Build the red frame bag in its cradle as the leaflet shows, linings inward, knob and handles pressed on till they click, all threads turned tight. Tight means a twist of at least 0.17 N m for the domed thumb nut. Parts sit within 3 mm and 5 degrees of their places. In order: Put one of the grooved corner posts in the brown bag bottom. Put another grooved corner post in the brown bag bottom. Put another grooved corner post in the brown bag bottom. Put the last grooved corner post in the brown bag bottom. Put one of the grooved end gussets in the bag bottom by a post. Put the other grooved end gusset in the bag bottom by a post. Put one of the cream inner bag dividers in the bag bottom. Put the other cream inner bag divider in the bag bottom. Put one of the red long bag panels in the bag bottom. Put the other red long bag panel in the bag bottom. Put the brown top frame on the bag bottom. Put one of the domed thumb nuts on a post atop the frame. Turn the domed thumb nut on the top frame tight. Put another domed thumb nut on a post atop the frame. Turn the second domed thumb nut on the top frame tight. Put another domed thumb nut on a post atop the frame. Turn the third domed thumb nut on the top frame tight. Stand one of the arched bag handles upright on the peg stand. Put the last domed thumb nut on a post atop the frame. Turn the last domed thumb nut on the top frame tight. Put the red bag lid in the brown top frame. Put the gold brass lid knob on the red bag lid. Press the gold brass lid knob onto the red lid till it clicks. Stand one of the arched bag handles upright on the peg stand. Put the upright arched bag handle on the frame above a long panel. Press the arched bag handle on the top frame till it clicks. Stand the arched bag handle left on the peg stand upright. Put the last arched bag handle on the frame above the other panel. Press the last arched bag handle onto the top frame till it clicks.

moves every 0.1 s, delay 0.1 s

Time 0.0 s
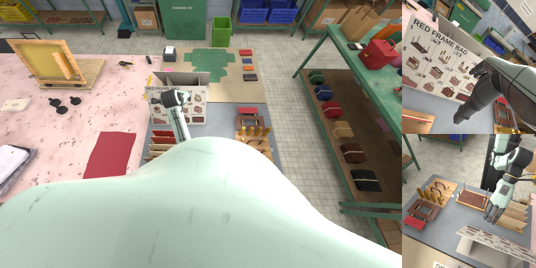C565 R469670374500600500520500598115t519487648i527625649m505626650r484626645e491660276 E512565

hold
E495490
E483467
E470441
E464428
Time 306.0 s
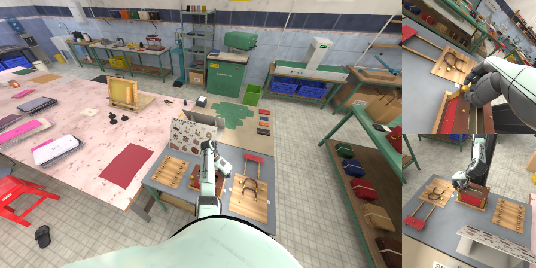C546 R538715364501600500583499445012t513540647i531576650m507568648r487551568e506658291 E523546

R501499501500488500500t501500500i500501500m500502500
R501501500500474501500t501499500i500502500
R500501500501462501500t501496500i500504500m500504500
R500500499501458500500t504492501i500505500m500509502r500499504
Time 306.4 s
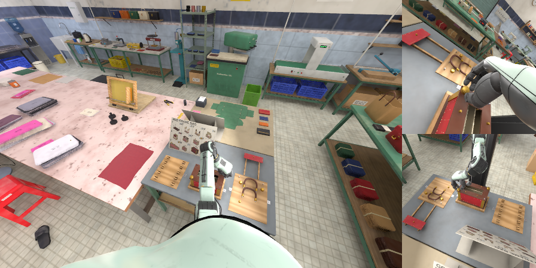C546 R539715364500600499596500471015t513539647i531577650m507570647r487550568e505663281 E523546

R500500500501458499500t505493501i500503500m501512503r500499506
R500501500501459500500m501508502r500498508
R500501500501461500500t503498501m501503501r500499507
R500499500501470500500
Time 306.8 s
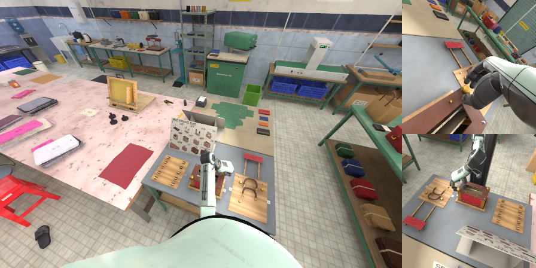C546 R538715364500600499594500533030t518532648i531581650m508581650r487548575e505668263 E523546

R500499500501485500500r500500503
R500500500
hold
hold
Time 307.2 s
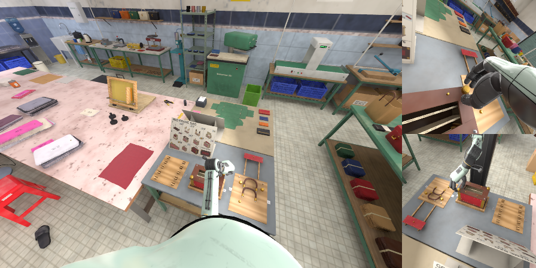C546 R538715364500600500586500552030t519531649i531581650m508581650r487548579e505669260 E523546

hold
hold
R501499500
hold
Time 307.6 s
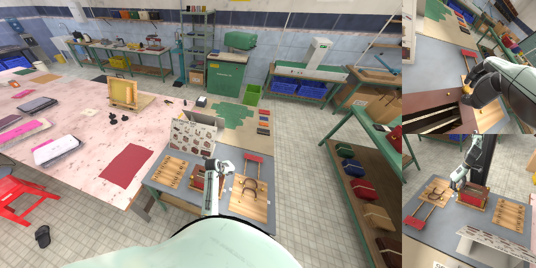C546 R539715364500600500586500551030t519531649i531581650m508581650r487548579e505669260 E523546

hold
hold
R500501500t501504500i500497500m500497500
R500502499500501500500t501506500i500495500m500495500
R500502499500502500500i500495500m500495500
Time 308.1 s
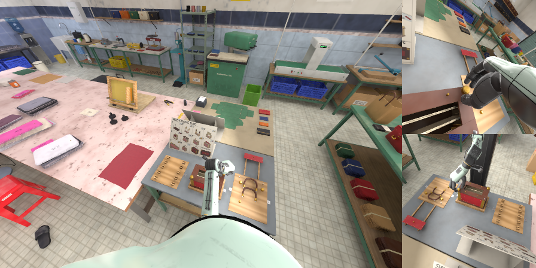C546 R539715364500600500586500551027t519533649i531579650m508579650r487548579e505669260 E523546

R500501500500502500500t500505500i499495500m500495500
R500500500500503500500t500504500i499499500m500495500
R500500500500507500500t500505498i499497499m500498499
R499501500500520500500t501511497i499494498m500497498r500500497
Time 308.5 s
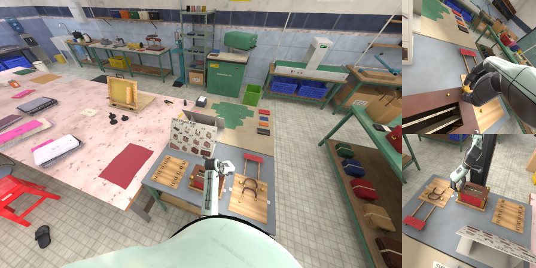C546 R539715364500600500588500547018t519537649i531576650m508573650r487548580e505668261 E523546

R499501500500532500500t501511496r500500496
R500500501499539500500t502512497i499492498m500496498
R500500501499543500500t504515496i499491498m499494498r500500496
R501499501499544500500t507518494i498490497m499492497
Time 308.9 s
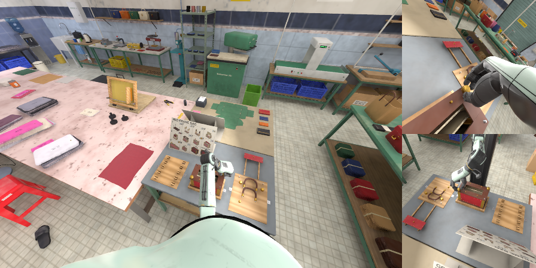C546 R539716364500600501600500499015t516540648i531574650m508573649r487548576e505664277 E523546

R501499500499543500500t509520493i498490496m499491496r500500497
R501499500499536500500t511520493i497489496m500493497r500501497
R502498501499519500500t512518494m500497498r500501497
R502498501499506500500t513518494i497488496r500501497
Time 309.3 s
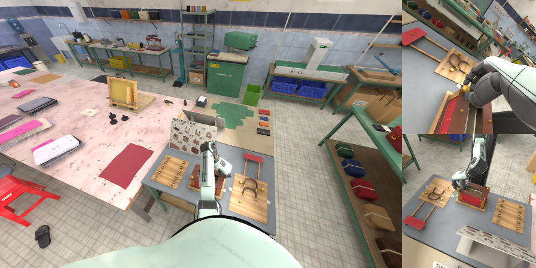C546 R538716364500600500584500446010t513542647i531574650m507569647r487549572e506658291 E523546

Rt514518494m500497499r500501497
hold
Rt509511497i498493497m500498499r500501499
R502500501t501502500i500499500m500500499r500500501
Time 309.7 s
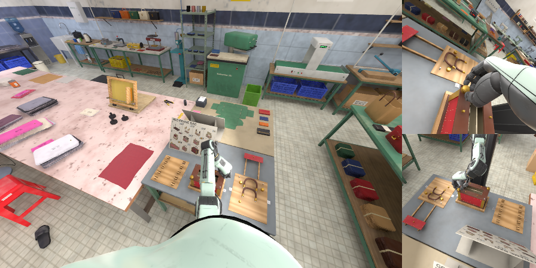C546 R538716364500600499583499444011t513542647i531575650m508569647r487550568e506657292 E523546

Rt499500500i500501500m500501500r500499502
R502499501t500499500m500501500
R502499501i500501500m500502500
R502498501t502500500i500501500
Rt502497500i500504500m500505500
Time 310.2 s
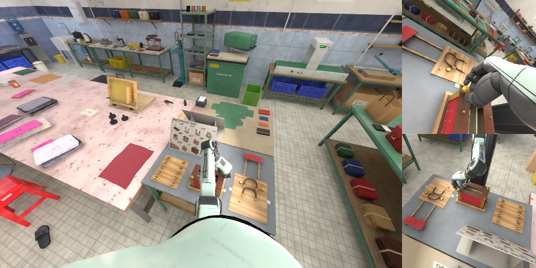C546 R539715364500600500583499444015t511539647i531576650m508571647r487549570e506657292 E523546

Rt506492500i500506500m500508501r500500504
R500500500t508491501i499504500m500508502r500499506
Rt508492501m500506502r500499507
Rt504497501r500500505
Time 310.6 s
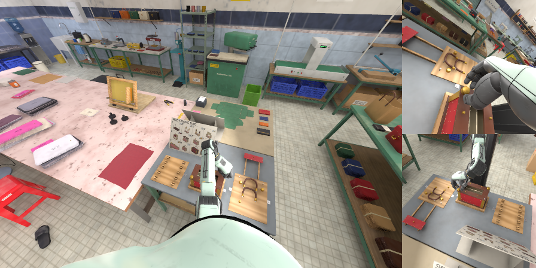C546 R539715364500600500583499444030t517531648i531581650m508579648r487548575e506657292 E523546

Rt501500501m501502501r500500504
Rt499500501i500502500m501503501
R500498500500496500500t499496500i500505500m500506500
R500496500500491500500t500496500m500505500
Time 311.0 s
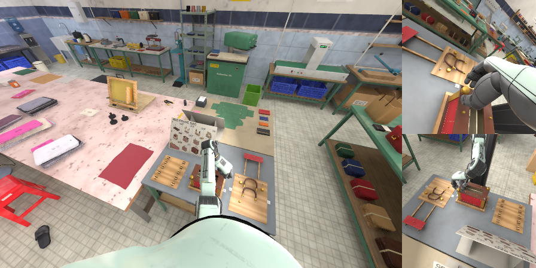C546 R539715364500600500583499445034t519530649i530582650m508582650r487548580e506657292 E523546

R500494499500488500500
R500494499500486500500
R500494500501486500500
R500495500500487500500
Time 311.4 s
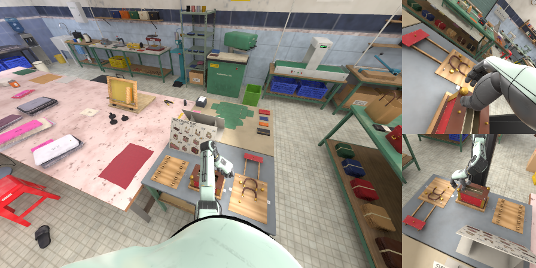C546 R539712364500600500592500462041t520526649i530586650m508586650r487548580e505661286 E523546

R500494500500487500500
R500494500500487500500
R504489499500489500500
R510483498500492500500
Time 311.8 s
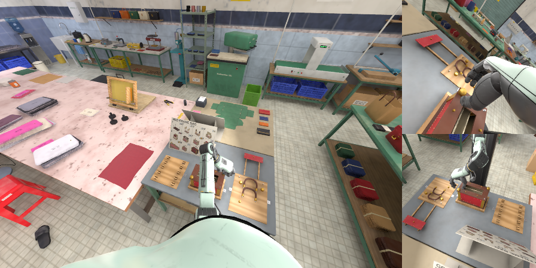C546 R539709364500600499598500481041t520526649i530586650m508586650r487548580e505663280 E523546

R527490495501491500500
R545504491500489500500
R554514489500488500500
R556519489501488499500
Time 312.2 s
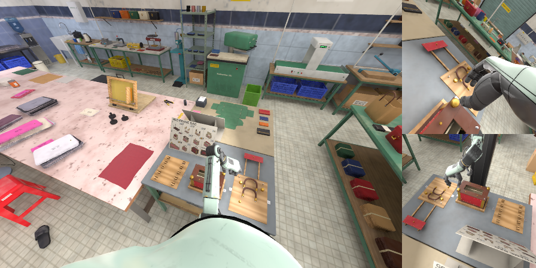C546 R553707362500600499600500496041t520526649i530586650m508586650r487548580e510665274 E523546

R555522489501488499500
R554524489500488499500
R554524490501488499500
R555524490501488499500
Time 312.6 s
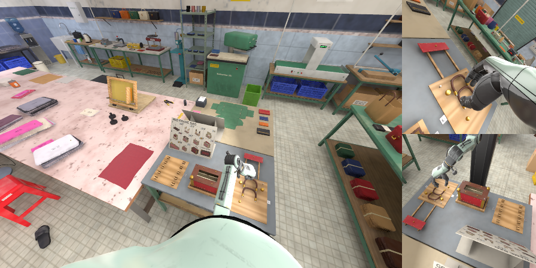C546 R577717357500600499599501515041t520526649i530586650m508586650r487548580e516666269 E523546

R555524489501488499500
R554523489501489499500
R552526489501489499500
R548529490501490499500
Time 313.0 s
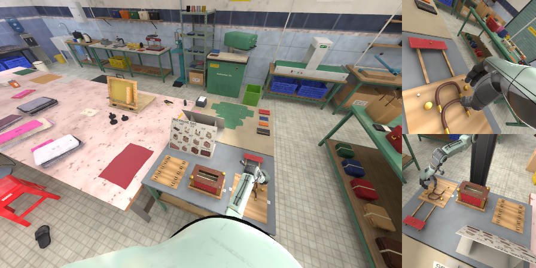C546 R601728352500600499594501533041t520526649i530586650m508586650r487548580e525664270 E523546

R534530493501493499500
R518528496501496499500
R507523498
R502516499
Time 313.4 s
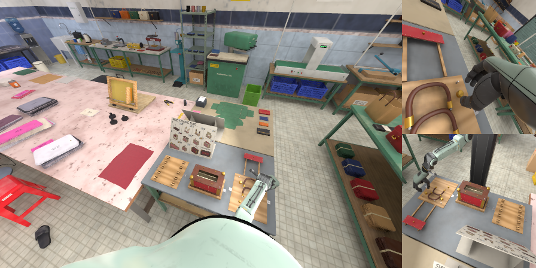C546 R613740350500600499591500542041t520526649i530586650m508586650r487548580e531662272 E523546

R499509500
hold
hold
hold
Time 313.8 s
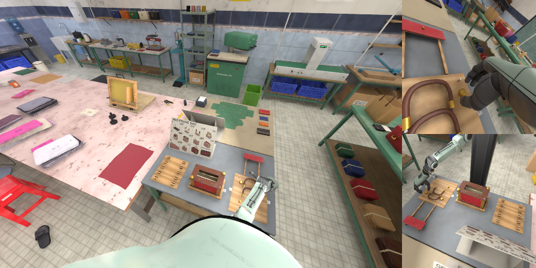C546 R614743350500600500591500542041t520526649i530586650m508586650r487548580e532661273 E523546

hold
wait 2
R500507500t500504500i500497500m500498500
R500514500t500508500i500494500m500494500
R500514500500500501500t500511500i500491500m500491500
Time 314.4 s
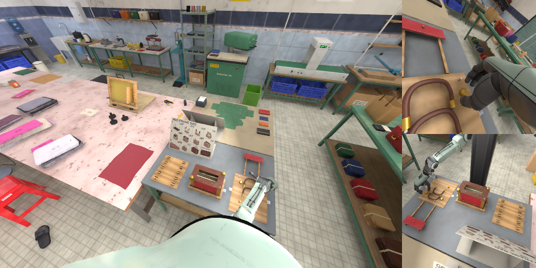C546 R614746350500600500591500542036t520529649i530584650m508584650r487548580e533661274 E523546

R500511500t500511500i500490500m500489500
R499506500t500501500i500499500m500499500
R499502500t500505498i500497499m500498499r500500499
Rt501511497i499495498m500496498r500500496
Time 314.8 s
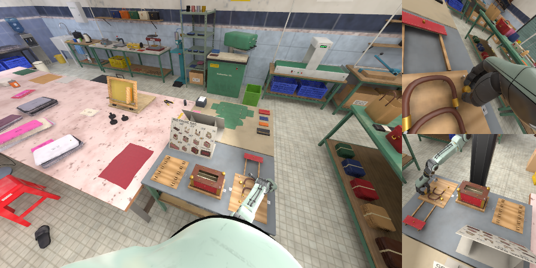C546 R614749350500600500591501542022t520537649i531577650m508578650r487548580e534660275 E523546

Rt501516496i499491498m499492498
Rr500500496
Rt501512497r500500497
R500498500t501512496r500500497
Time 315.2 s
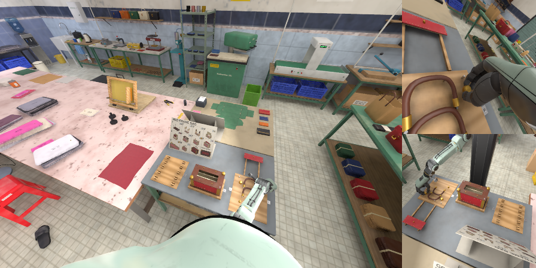C546 R614749350500600500591500542016t520540648i531575650m507575649r487548575e534660274 E523546

R500493500r500500497
R499487500r500501497
R493479503500495500500
R485473508500488500500r500501497
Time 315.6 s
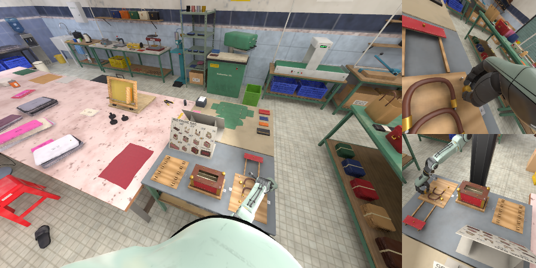C546 R612744350500600500589500545016t520540648i531575650m507575649r487549571e531662272 E523546

R475473513500479500500
R467477517500472500500
R464482520500470500500r500501498
R463485521500469501500
